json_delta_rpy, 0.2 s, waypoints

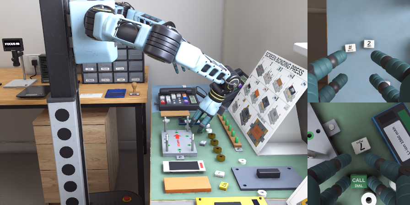R 409 -267 24, -38 27 -88, 58 82 0, 16, tips 19 -17 130, 19 15 130, -19 19 130, -19 -19 131. L 459 298 111, 30 -4 -95, -13 -99 0, 30, tips 19 23 131, 19 -23 131, -19 -24 131, -19 23 131. Base. Camera 110 -1344 501, 12 94 -33, 99 -13 -2

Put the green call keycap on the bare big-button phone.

{"right": {"position": {"x": -0.3, "y": 1.0, "z": 9.0}, "rotation": {"roll": 0.0, "pitch": 0.1, "yaw": 0.7}, "thumb": {"thumb_x": 0.0, "thumb_y": 0.1, "thumb_z": 0.0}, "index": {"index_x": 0.0, "index_y": -0.4, "index_z": -0.1}, "middle": {"middle_x": 0.0, "middle_y": -2.6, "middle_z": -0.6}, "ring": {"ring_x": 0.0, "ring_y": 1.7, "ring_z": -0.9}}, "left": {"grip": 0.28, "thumb": {"thumb_x": 0.0, "thumb_y": -0.6, "thumb_z": 0.0}, "index": {"index_x": 0.0, "index_y": -0.3, "index_z": 0.1}, "middle": {"middle_x": 0.0, "middle_y": -0.1, "middle_z": -0.1}, "ring": {"ring_x": 0.0, "ring_y": 0.2, "ring_z": -0.1}}}
